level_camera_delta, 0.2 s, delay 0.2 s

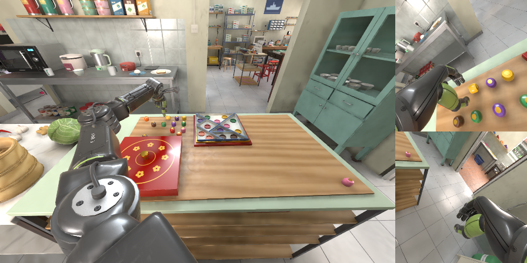R 504 247 -217, 0 100 0, 87 0 50, 15, tips 15 32 125, 21 62 125, 4 62 125, -12 62 122, -27 64 109. L -205 409 735, -1 100 0, 16 1 -99, 37, tips 15 -21 124, 24 -73 125, 6 -73 125, -10 -40 66, -21 -39 60. Base. Head 46 37. Camera 477, 0 60 80, 100 0 0

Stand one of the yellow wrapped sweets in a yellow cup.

R500500500500500500499i500501500m500499500r500500500l500500500 L511502504498507515501t500500500i500500500m500500500r500500499l501501499 B500500500
